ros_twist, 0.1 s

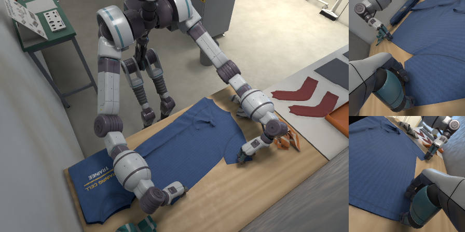R 813 -338 822, 8 1 -100, 0 100 1, 42, tips 21 27 153, 30 90 154, 6 88 154. L 872 121 822, 14 -2 -99, 17 99 0, 42, tips 22 -27 153, 29 -91 154, 6 -88 154. Base. Camera 1043 -495 1971, -46 32 -83, 57 82 0

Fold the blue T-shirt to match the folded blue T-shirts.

right_twist: {linear: {x: 0.007, y: 0.008, z: 0.000}, angular: {x: 0.00, y: 0.00, z: 0.00}}
right_gripper: {position: 0.034}
right_thumb: {thumb_x: 0.000, thumb_y: 0.000, thumb_z: 0.000}
right_index: {index_x: 0.000, index_y: -0.012, index_z: -0.001}
right_middle: {middle_x: 0.000, middle_y: -0.011, middle_z: 0.000}
left_twist: {linear: {x: 0.000, y: 0.000, z: 0.000}, angular: {x: 0.00, y: 0.00, z: 0.00}}
left_gripper: {position: 0.034}
left_thumb: {thumb_x: 0.000, thumb_y: -0.010, thumb_z: 0.000}
left_index: {index_x: 0.000, index_y: 0.000, index_z: 0.000}
left_middle: {middle_x: 0.000, middle_y: 0.011, middle_z: 0.000}
cmd_vel: {linear: {x: 0.000, y: 0.000}, angular: {z: 0.00}}
